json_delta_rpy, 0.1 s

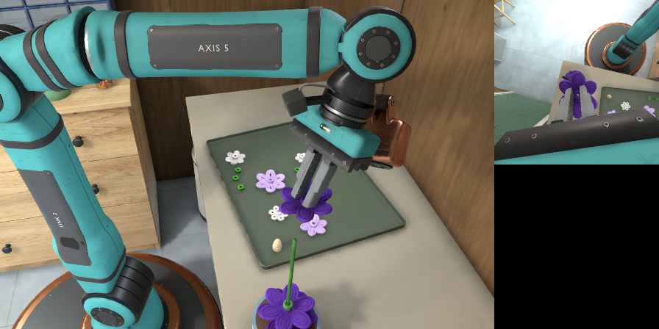R 370 -285 327, -41 -12 -91, -26 96 -1, 14. Camera 129 -660 785, 28 68 -67, 93 -38 -1

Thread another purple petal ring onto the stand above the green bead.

{"arm": {"position": {"x": -6.3, "y": -7.0, "z": -0.9}}}
